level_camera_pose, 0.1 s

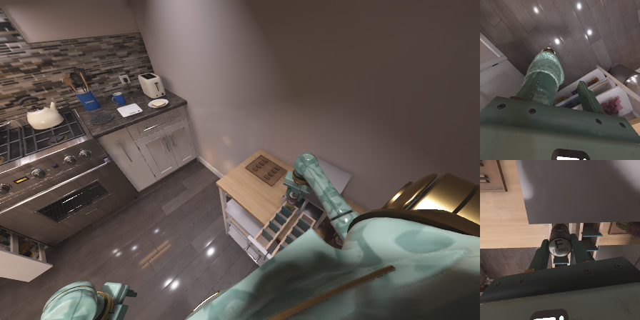R 243 625 398, 1 100 -1, 85 -2 -53, 40. L -336 644 16, 0 100 1, 6 -1 100, 71. Base. Head -31 45. Camera 1661, 0 70 71, 100 0 0
R561656350501600499585498447040 L416661254500600501506499600071 B500500500 E500500

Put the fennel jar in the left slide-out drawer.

R561662349501600499585498447031 E501500
